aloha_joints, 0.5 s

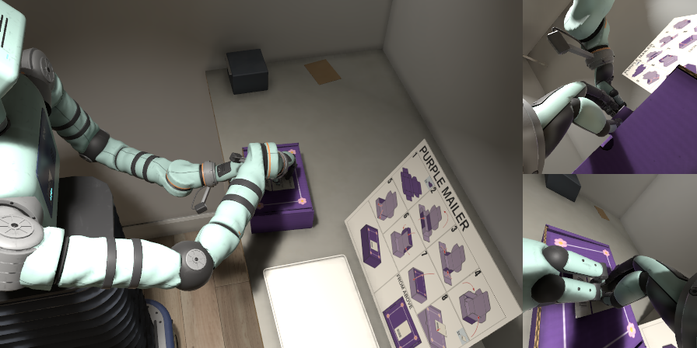R joints 69 18 -54 68 70 -64 36, 584 62 933, 0 9 -100, 76 64 6, 13, tips 13 26 104, 18 52 105, 3 52 105. L joints 17 14 -36 101 -57 -42 88, 537 64 940, 86 -8 -50, -49 10 -87, 17, tips 13 -25 103, 20 -54 105, 5 -54 105. Torso joints 283. Base. Camera 360 -796 1956, 13 65 -75, 98 -20 0
[0.289, 0.240, -0.632, 1.769, -1.002, -0.733, 1.543, 0.21, 0.013, -0.025, 0.103, 0.020, -0.054, 0.105, 0.005, -0.054, 0.105, 1.206, 0.317, -0.949, 1.183, 1.230, -1.124, 0.633, 0.16, 0.013, 0.026, 0.104, 0.018, 0.052, 0.105, 0.003, 0.052, 0.105, 0.283, 0.000, 0.000, 0.000]

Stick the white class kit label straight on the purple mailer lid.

[0.278, 0.243, -0.633, 1.794, -0.985, -0.739, 1.522, 0.31, 0.013, -0.017, 0.105, 0.020, -0.054, 0.105, 0.005, -0.054, 0.105, 1.198, 0.313, -0.952, 1.171, 1.229, -1.115, 0.621, 0.24, 0.011, 0.022, 0.105, 0.018, 0.053, 0.106, 0.003, 0.055, 0.106, 0.283, 0.000, 0.000, 0.000]
